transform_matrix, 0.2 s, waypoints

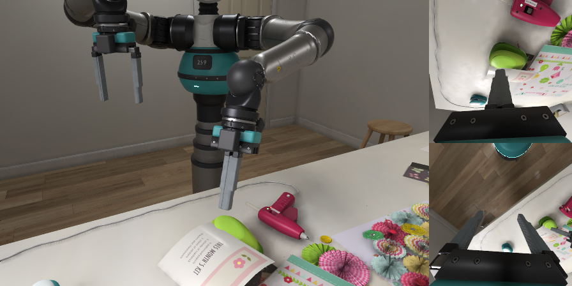R 458 -63 243, 0 0 -100, 0 100 0, 80. L 581 220 89, 34 -6 -94, 19 98 0, 0. Camera 1052 348 401, -89 -28 -37, -30 95 -1
right matrix: -1.000 0.001 0.001 0.458 0.001 1.000 0.001 -0.063 -0.001 0.001 -1.000 0.243; gripper: 0.080
left matrix: -0.922 0.190 0.337 0.581 0.180 0.982 -0.063 0.220 -0.343 0.002 -0.939 0.089; gripper: 0.000

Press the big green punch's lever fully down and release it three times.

right matrix: -1.000 0.001 0.000 0.458 0.001 1.000 0.001 -0.063 0.000 0.001 -1.000 0.243
left matrix: -0.926 0.190 0.328 0.581 0.181 0.982 -0.057 0.220 -0.332 0.007 -0.943 0.069
